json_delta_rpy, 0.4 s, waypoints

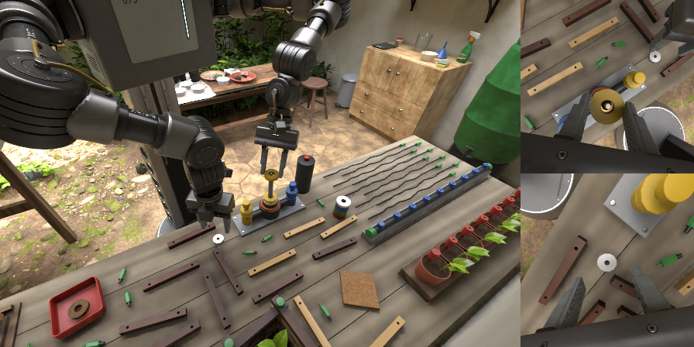R 495 -146 76, 0 0 -100, 83 56 0, 58. L 529 40 185, 20 -37 -91, -88 -48 0, 40. Camera 864 -336 627, -53 52 -67, 70 71 0

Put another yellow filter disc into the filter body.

{"right": {"position": {"x": 0.2, "y": 0.0, "z": -0.2}}, "left": {"position": {"x": -0.4, "y": -1.5, "z": -23.6}, "grip": 0.31}}
